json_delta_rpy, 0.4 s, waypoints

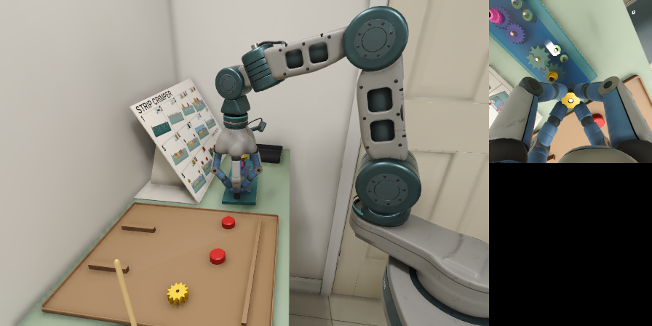R 526 -183 862, 0 0 -100, -21 98 0, 21, tips 0 -20 156, 20 0 156, 0 20 156, -20 0 157. Base. Camera 377 440 1232, 18 -88 -44, -98 -20 0

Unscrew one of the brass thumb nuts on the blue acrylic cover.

{"arm": {"position": {"x": -0.3, "y": 0.4, "z": 0.0}, "rotation": {"roll": 0.0, "pitch": 0.0, "yaw": -6.4}, "grip": 0.17, "thumb": {"thumb_x": 0.0, "thumb_y": -3.9, "thumb_z": 0.4}, "index": {"index_x": 3.8, "index_y": 0.0, "index_z": 0.2}, "middle": {"middle_x": 0.0, "middle_y": 3.6, "middle_z": 0.2}, "ring": {"ring_x": -3.7, "ring_y": 0.0, "ring_z": 0.2}}}
